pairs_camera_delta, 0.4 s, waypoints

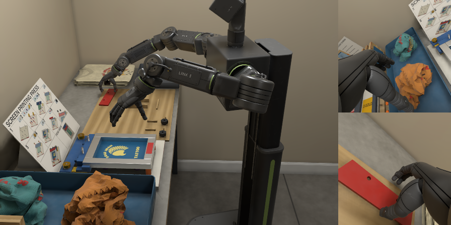R -338 -124 2119, 0 88 47, -99 -6 11, 60, tips 12 3 104, 20 75 105, 5 75 105, -9 34 55, -18 33 50. L -126 21 1211, 2 88 48, 98 -11 16, 81, tips 13 10 103, 18 -89 104, 3 -90 105, -11 -90 102, -24 -88 86. Base. Camera 962, -2 -88 -48

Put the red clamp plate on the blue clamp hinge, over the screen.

R: position x=-1 y=+0 z=-2 rotation rx=+0.1 ry=+0.0 rz=+0.0 grip=+1 thumb thumb_x=+0 thumb_y=+0 thumb_z=+0 index index_x=+0 index_y=+0 index_z=+0 middle middle_x=+0 middle_y=+0 middle_z=+0 ring ring_x=+0 ring_y=+0 ring_z=+0 little little_x=+0 little_y=+0 little_z=+0 | L: position x=+0 y=+0 z=+0 rotation rx=+0.0 ry=+0.0 rz=+0.0 | base forward=+0 left=+0 turn_left=+0.0
